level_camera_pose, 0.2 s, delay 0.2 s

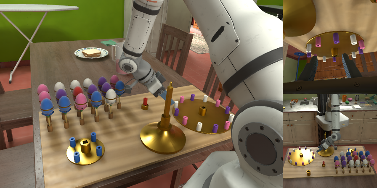R 135 414 713, 70 70 14, -20 0 98, 52. Base. Camera 535, 3 49 87, 100 -7 0
R534603428570570514480500598052 B500500500

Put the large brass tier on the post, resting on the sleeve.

R558606438570570514480500598052
